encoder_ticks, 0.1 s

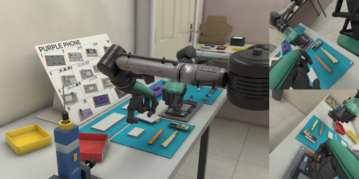R joints 70 15 -63 72 84 -70 -45, 532 57 872, 0 0 -100, 1 100 0, 0, tips 17 35 106, 19 55 108, 6 43 69, -10 41 61, -21 40 55. L joints 87 49 -79 59 120 -91 -93, 550 298 925, 0 0 -100, 21 98 0, 29, tips 16 -17 107, 17 -77 108, 6 -44 74, -10 -40 66, -21 -39 59. Torso joints 242. Base. Camera 216 945 1263, 46 -83 -31, -87 -49 1
2842,2224,1326,2864,3007,1248,1541,0,17,35,106,19,55,108,6,43,69,-10,41,61,-21,40,55,3039,2605,1148,2721,3408,1014,993,29,16,-17,107,17,-77,108,6,-44,74,-10,-40,66,-21,-39,59,242,0,0,2048

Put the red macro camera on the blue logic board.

2840,2223,1326,2861,3006,1250,1538,0,18,38,105,19,53,107,6,43,69,-10,41,61,-21,40,55,3039,2605,1148,2721,3408,1014,993,29,16,-17,107,17,-77,108,6,-44,74,-10,-40,66,-21,-39,59,242,0,0,2048
